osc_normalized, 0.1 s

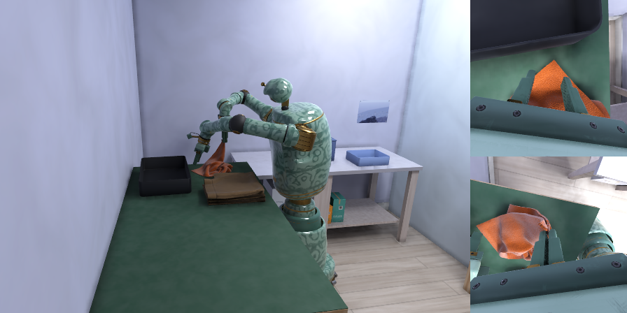R 399 -272 156, -1 -1 -100, -90 -43 1, 3. L 578 -163 67, 31 -11 -94, -34 -94 0, 45. Base. Camera 689 1661 677, -17 -94 -30, -98 18 1

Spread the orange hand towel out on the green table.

[0.000, 0.000, 0.000, 0.000, 0.000, 0.000, 0.94, 0.014, -0.024, -0.042, -0.012, -0.004, -0.013, 0.19, 0.000, 0.000, 0.000]
